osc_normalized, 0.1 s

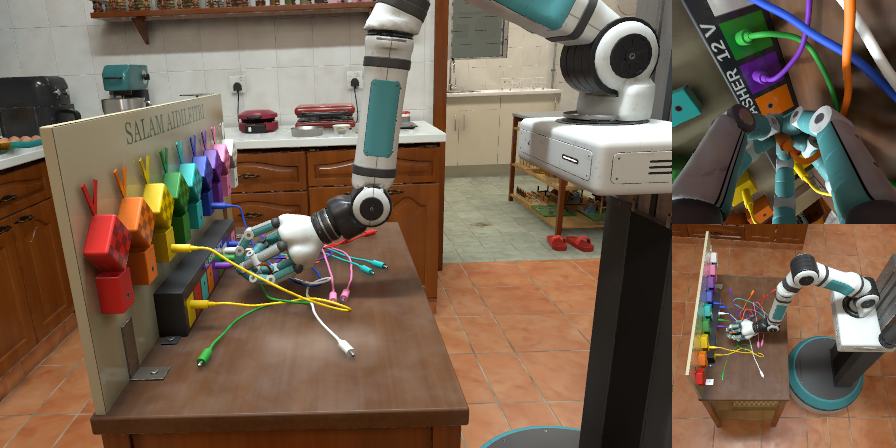R 690 44 852, 90 0 -44, -13 95 -27, 5, tips 0 -11 144, 8 -4 142, 6 7 143, -5 10 145, -14 -5 142. Base. Camera 515 908 1184, 1 -96 -28, -100 0 -4

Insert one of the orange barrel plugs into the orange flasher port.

[0.051, 0.001, -0.015, -0.001, -0.017, 0.004, 0.57, 0.000, 0.000, 0.000, 0.000, 0.000, 0.000, 0.000, 0.000, 0.000, 0.000, 0.000, 0.000, 0.000, 0.000, 0.000, 0.000, 0.000, 0.000]
